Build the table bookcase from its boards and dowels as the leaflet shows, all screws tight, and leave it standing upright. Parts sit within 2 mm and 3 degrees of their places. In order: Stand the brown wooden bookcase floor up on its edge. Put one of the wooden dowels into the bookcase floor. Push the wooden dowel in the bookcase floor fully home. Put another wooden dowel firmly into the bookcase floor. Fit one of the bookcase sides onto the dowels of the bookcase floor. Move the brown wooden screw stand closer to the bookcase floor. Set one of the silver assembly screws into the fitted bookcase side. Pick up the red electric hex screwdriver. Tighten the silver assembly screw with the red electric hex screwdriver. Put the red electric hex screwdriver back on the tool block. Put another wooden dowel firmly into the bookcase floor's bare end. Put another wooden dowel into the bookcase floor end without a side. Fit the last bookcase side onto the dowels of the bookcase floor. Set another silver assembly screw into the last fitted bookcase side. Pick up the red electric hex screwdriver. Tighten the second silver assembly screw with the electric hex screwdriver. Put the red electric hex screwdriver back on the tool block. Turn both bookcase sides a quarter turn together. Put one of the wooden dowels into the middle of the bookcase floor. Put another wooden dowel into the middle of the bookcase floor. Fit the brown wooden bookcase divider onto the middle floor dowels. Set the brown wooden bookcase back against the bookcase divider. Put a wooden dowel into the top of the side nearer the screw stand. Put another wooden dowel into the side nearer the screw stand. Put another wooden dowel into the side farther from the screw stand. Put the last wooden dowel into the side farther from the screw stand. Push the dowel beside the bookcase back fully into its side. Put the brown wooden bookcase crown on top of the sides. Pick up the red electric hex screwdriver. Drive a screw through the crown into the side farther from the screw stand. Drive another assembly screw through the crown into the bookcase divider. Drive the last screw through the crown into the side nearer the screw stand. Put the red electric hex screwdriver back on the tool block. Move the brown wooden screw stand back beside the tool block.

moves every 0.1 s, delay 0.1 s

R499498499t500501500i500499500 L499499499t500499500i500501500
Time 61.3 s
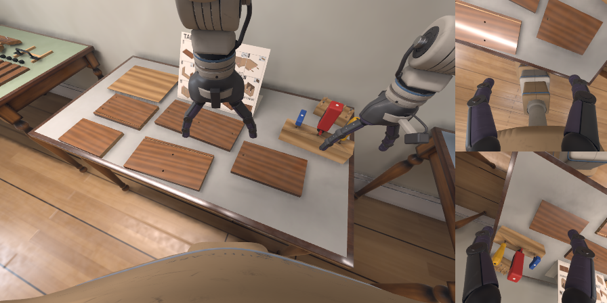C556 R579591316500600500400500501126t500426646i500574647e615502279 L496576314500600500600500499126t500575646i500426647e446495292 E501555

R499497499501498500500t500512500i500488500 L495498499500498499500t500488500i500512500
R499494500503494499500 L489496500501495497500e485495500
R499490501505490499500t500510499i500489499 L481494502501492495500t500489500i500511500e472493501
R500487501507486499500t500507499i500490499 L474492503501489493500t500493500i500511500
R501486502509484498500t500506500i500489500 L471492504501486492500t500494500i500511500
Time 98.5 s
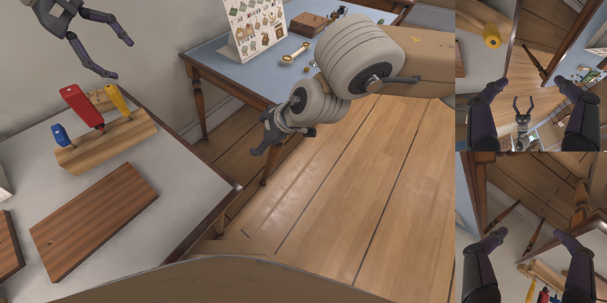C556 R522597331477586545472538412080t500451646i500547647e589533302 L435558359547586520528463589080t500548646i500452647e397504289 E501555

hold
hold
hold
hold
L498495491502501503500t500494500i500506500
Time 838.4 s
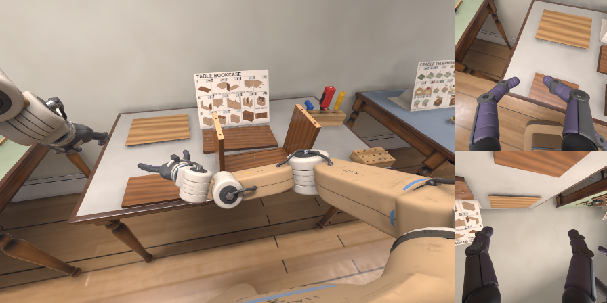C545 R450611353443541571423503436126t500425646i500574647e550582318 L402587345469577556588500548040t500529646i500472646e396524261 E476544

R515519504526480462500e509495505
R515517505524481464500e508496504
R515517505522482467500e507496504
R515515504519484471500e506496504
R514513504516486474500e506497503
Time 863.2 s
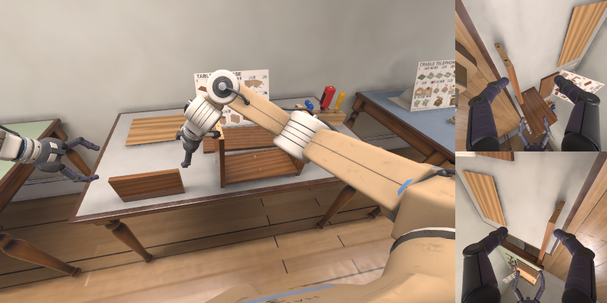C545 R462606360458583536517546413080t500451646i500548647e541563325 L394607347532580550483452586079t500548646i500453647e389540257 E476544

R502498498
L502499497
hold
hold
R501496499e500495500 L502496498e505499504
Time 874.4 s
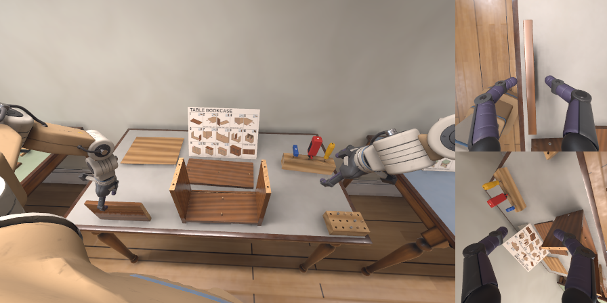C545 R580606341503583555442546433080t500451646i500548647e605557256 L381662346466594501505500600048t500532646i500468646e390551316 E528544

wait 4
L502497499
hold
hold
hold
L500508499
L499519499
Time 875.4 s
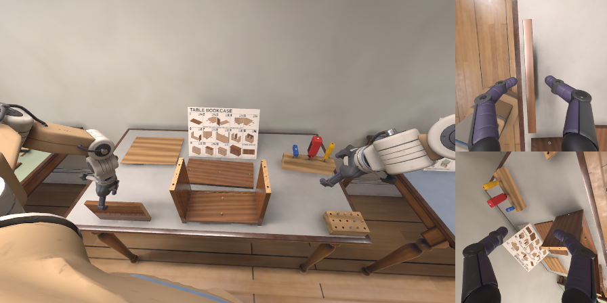C545 R580606341503583555442546433080t500451646i500548647e605557256 L382662346466594501505500600048t500532646i500468646e391552317 E528544

L500526498501500500500
L501528498
L501526498
L500523498
L500519498
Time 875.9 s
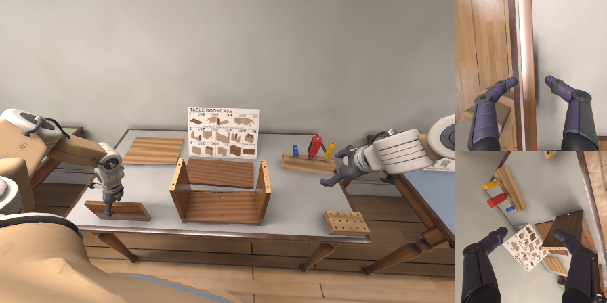C545 R580606341503583555442546433080t500451646i500548647e605557256 L382677346466594502504500600048t500532646i500468646e399562320 E528544

L501515498
L501510499
L500507499
hold
L501499498
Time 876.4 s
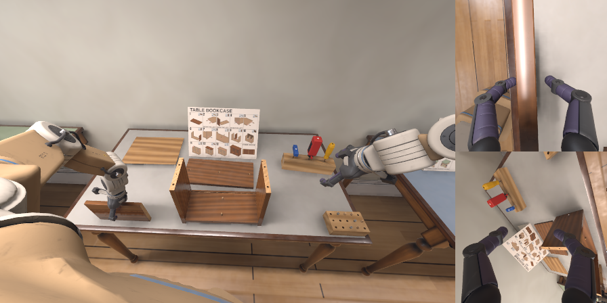C545 R580606341503583555442546433080t500451646i500548647e605557256 L381684346466594502505500600048t500532646i500468646e402568320 E528544

hold
hold
Lt500495500i500504500
hold
Lt500495500i500504500
Lt500495500i500504500
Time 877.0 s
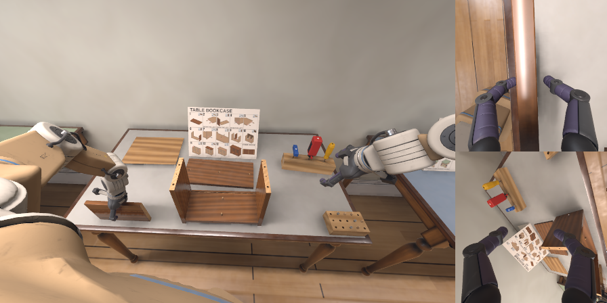C545 R580606341503583555442546433080t500451646i500548647e605557256 L381684346466594502505500600041t500528646i500471646e402568320 E528544

Lt500495500i500504500
Lt500495500i500504500
Lt500495500i500504500
Lt500495500i500504500
Lt500495500i500504500
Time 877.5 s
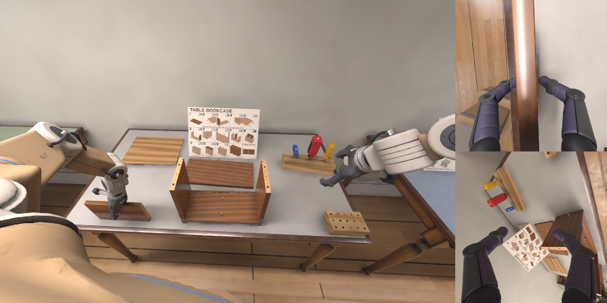C545 R580606341503583555442546433080t500451646i500548647e605557256 L381684346466594502505500600028t500520646i500476646e402568320 E528544

Lt500495500i500504500
Lt500495500i500504500
Lt500495500i500504500
Lt500495500i500504500
Lt500499500i500501500
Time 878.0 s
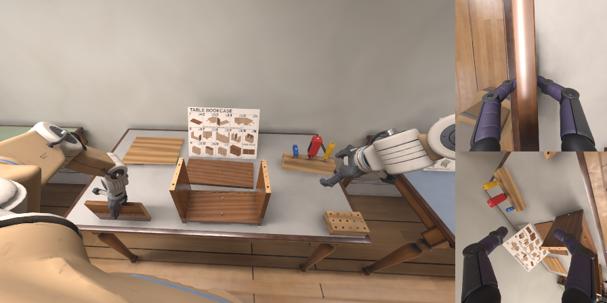C545 R580606341503583555442546433080t500451646i500548647e605557256 L381684346466594502505500600015t500513646i500481646e402568320 E528544

Lt500485492i500523490
Lt500471482i500542474
Lt500463472i500551458
Lt500464474i500551460
Lt500464474i500551459
Lt500465475
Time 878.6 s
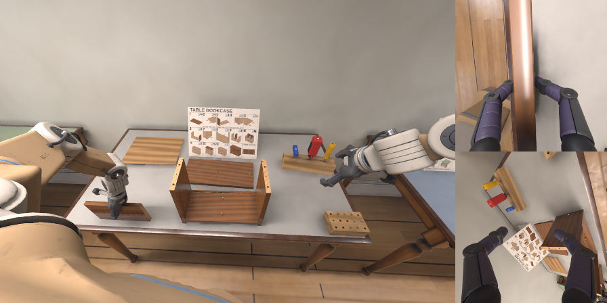C545 R580606341503583555442546433080t500451646i500548647e605557256 L382684346466594502505500600010t500510644i500483645e403568320 E528544

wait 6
L501493499
L501489499
L500484498
L500481498
L501480498
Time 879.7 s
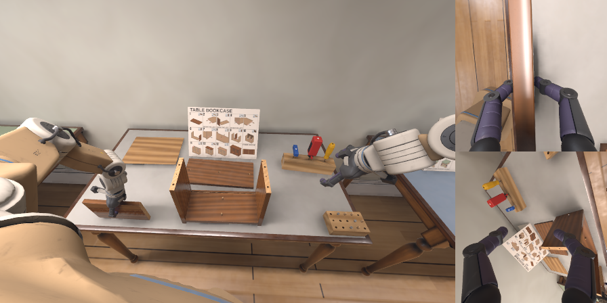C545 R580606341503583555442546433080t500451646i500548647e605557256 L382679346466594502505499600010t500510644i500483645e399563319 E528544

L501482499
L500489499
hold
hold
hold
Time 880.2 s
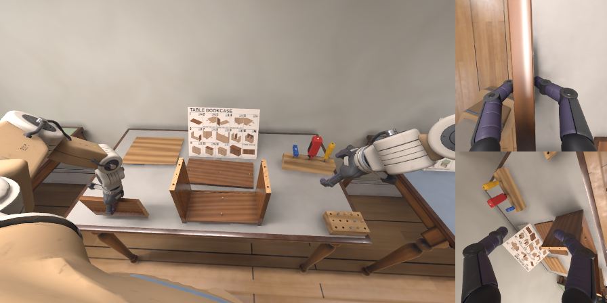C545 R581606341503583555442546433080t500451646i500548647e605557256 L382675346466594502505499600010t500510644i500483645e397560319 E528544

hold
L501496498
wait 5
L501498499
hold
L500498498
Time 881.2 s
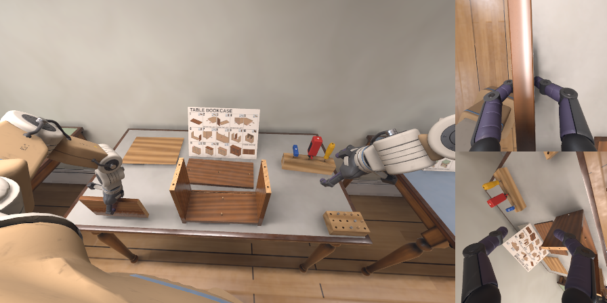C545 R580606341503583555442546433080t500451646i500548647e605557256 L382675346466594502505500600010t500510644i500483645e397560319 E528544

L500497498
hold
hold
B501499504
B502497512
B504494521
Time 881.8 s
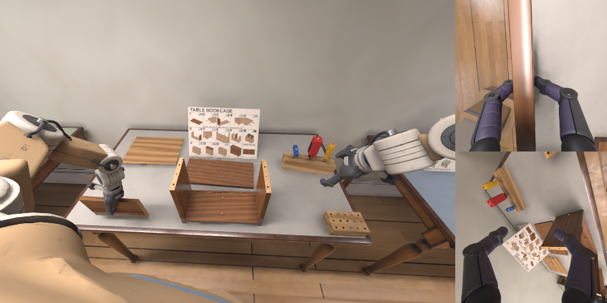C545 R581606341503583555442546433080t500451646i500548647e605557257 L382675346466594502505499600010t500510644i500483645e397560318 E528544

B505491529
B507490537
L501497498 B508488544
B510485552
B511484559
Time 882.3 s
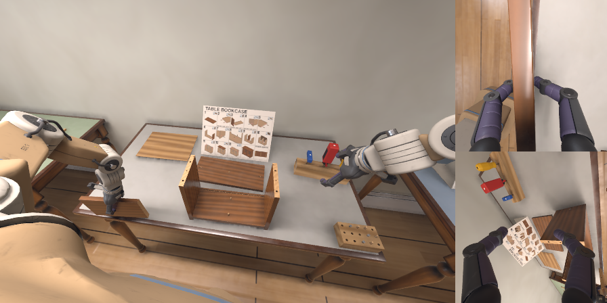C545 R581606341503583555442546433080t500451646i500548647e606557258 L382675346466594502505500600010t500510644i500483645e396560317 E528544

B512483564
B514481571
B515479576
B516478579
B516478582
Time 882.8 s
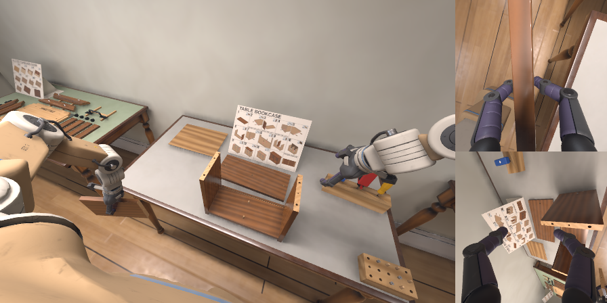C545 R581606341503583555442546433080t500451646i500548647e606557259 L382675346466594502505499600010t500510644i500483645e396560316 E528544

B516478584
B516477583
B517477583
B516478582
B516478582
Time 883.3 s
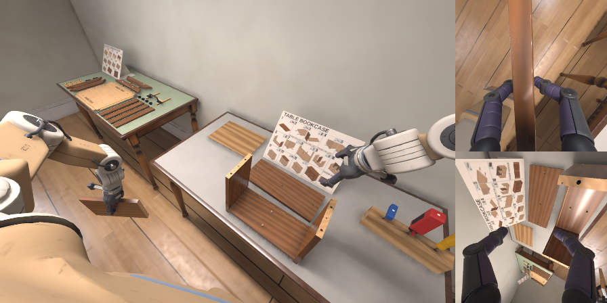C545 R581606341503583555442546433080t500451646i500548647e605557260 L382675346466594502505499600010t500510644i500483645e396560316 E528544

Lt500466476i500552458 B516479579
B514480573
B513481570
B512482564
B511484558
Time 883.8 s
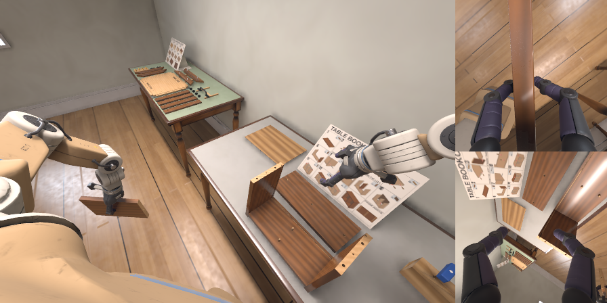C545 R580606341503583555442546433080t500451646i500548647e605557259 L381675346466594502505499600010t500510644i500483645e396560317 E528544

B510486551
B509488543
B507490535
B505492528
B503495519
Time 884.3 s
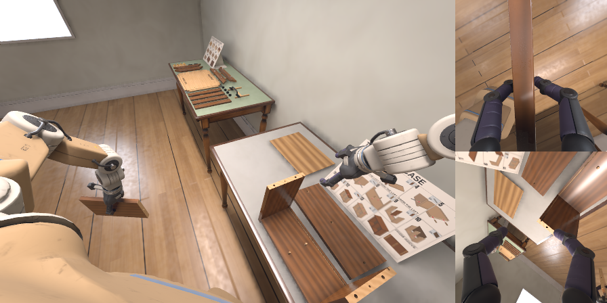C545 R580606341503583555442546433080t500451646i500548647e605557257 L381675346466594502505499600010t500510644i500483645e396560318 E528544

B502498510
hold
hold
hold
hold
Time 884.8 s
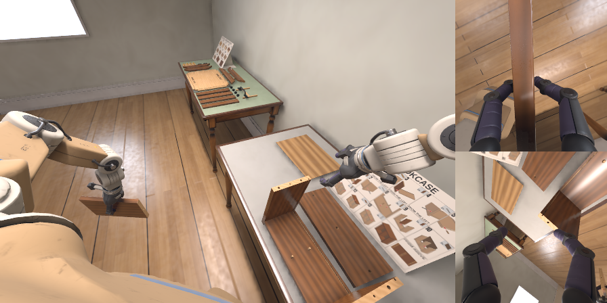C545 R580606341503583555442546433080t500451646i500548647e605557256 L382675346466594502505500600010t500510644i500483645e397560319 E528544

hold
hold
hold
R500501498 L501499498
R500507498e499505502 L501505498e498513497
R501515498e500513502 L501513498e495524494
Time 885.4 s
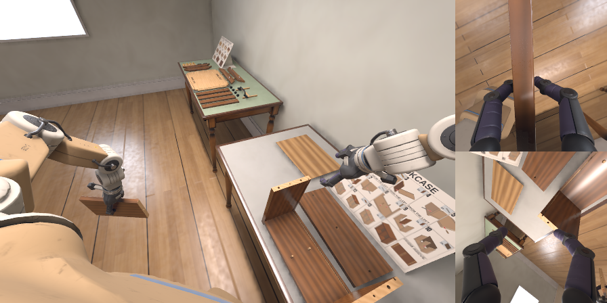C545 R580607341503583555442546433080t500451646i500548647e605557256 L382676346466594502505499600010t500510644i500483645e397562318 E528544

R501521498e500519501 L499520498e496530494
R500525498e499521501 L501524499e500532496
R500523498e499520501 L501522499e500530497
R501521498e499520501 L501520499e499527497
R501520497e499519501 L500518498e498526496
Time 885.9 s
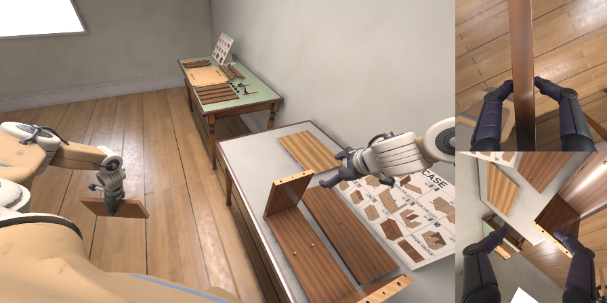C545 R580608341503583555442546433080t500451646i500548647e606557256 L382677346466594502505500600010t500510644i500483645e395566315 E528544

R500516497e499516502 L500515498e497523496
R500507498e499509503 L500506498e495516496
Le497509497
L501497499
hold
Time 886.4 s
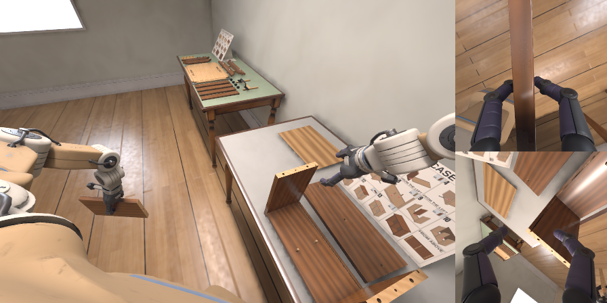C545 R580606341503583555442546433080t500451646i500548647e606554256 L381675346466594502505500600010t500510644i500483645e393565313 E528544

hold
R500497495499501501500t500502500i500498500 L507488497501499496500
R500494491498502501500t500505500i500495500e500492502 L515477495501499492500
R500491486497504502500e501487502 L523466493501498488500
R500489483497505503500i500495500e502485501 L532461492502497486500
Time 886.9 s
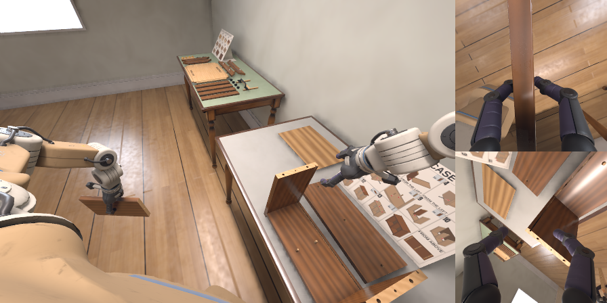C545 R580605338503584554440545434075t500454646i500545647e607551256 L386670345473596503504498600010t500510644i500483645e387558310 E528544

R499488481496505503500t500502500i500496500e502482501 L539462490502497485500
R499488481495505503500t500502500e502480501 L544467489502497485500t500466477i500552457
R499488482495505503500t500501500e501480501 L547471489501497486500
R499488483495505503500t500509499i500486498e502481500 L547475488501498487500
R500488483496505503500t500502500i500499500e502479499 L549478489501498488500e499495499
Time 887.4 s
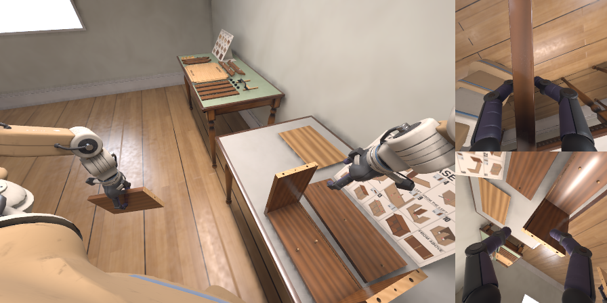C545 R580599330503588547431536437067t500457646i500540647e609541255 L408653340498600506497494600010t500510644i500483645e380548305 E528544

R499488482496505503500t500509499i500488499e502477498 L550480488501498488500e501499501
R499488481495505503500t500498500i500506501e501478497 L550483487501498489500e503502504
R499487482495505504500e500477497 L551483487501498489500
R500488482495505503500e501481496 L551485488501498489500
R500488482495505503500e500480496 L552486488501498489500
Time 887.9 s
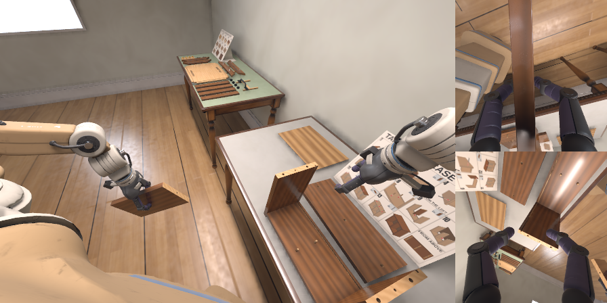C545 R579593321502592540423527442061t500461646i500538647e611530253 L435644335517598509492493599010t500510644i500483645e382548307 E528544

R499488482495505503500e500482496 L553486488501499490500
R499488482495505503500e501485495 L552488487501499490500
R499488481496506503500e501484494 L552489487501498490500
R499488482496505503500e500481493 L552490487501498490500
R499488482495505503500e500482493 L552490487501499490500
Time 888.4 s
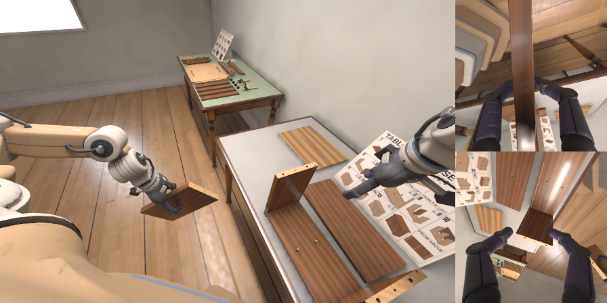C545 R578588312501594533417519448063t500460646i500540647e612520249 L463639329534593512487492599010t500510644i500483645e389556314 E528544

R499488482495505504500e500484493 L552490487502499490500
R499488482495505504500e500484492 L552491487502498490500
R499488482496505503500e499483491 L551492487501498491500
R499488482496505503500e499483491 L552492486501498491500
R499488482495505503500e499484491 L551493487502498490500
